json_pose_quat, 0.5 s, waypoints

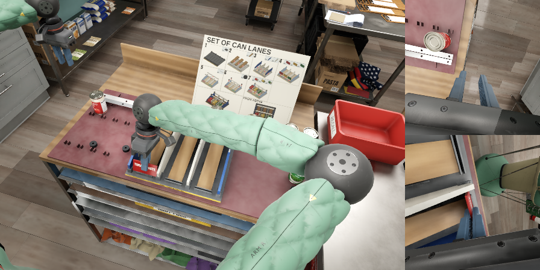R 532 64 58, -31 -7 -95, -92 -22 32, 3. L 687 532 196, 0 0 -100, -23 97 0, 26. Camera 191 -282 756, 60 27 -75, 48 -87 7
{"right": {"position": [0.532, 0.064, 0.058], "rotation": [0.127, 0.773, -0.613, -0.100], "gripper": 0.003}, "left": {"position": [0.687, 0.532, 0.196], "rotation": [0.001, -0.114, 0.993, -0.001], "gripper": 0.026}}

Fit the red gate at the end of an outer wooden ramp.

{"right": {"position": [0.522, 0.063, 0.053], "rotation": [0.002, 0.784, -0.620, 0.000], "gripper": 0.000}, "left": {"position": [0.686, 0.533, 0.195], "rotation": [0.000, -0.114, 0.993, -0.001]}}
